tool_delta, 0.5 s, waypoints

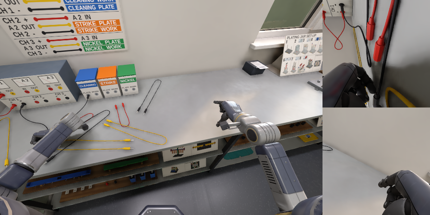R 276 475 422, -15 87 47, 0 -48 88, 72, tips 15 -12 123, 16 105 124, 6 44 74, -10 40 66, -21 39 60. L -560 581 275, -42 64 -64, 84 0 -55, 10, tips 17 -29 106, 18 -65 108, 7 -43 74, -10 -40 66, -21 -39 60. Base. Head 0 46. Camera 583, 0 72 70, 100 0 0

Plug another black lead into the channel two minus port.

R500500500500500500499t500500500i500500500m500500501r500500501l500500500 L501500501500500500493t501495500i501506500m500500500r500500499l500500500 B500500500 E500500
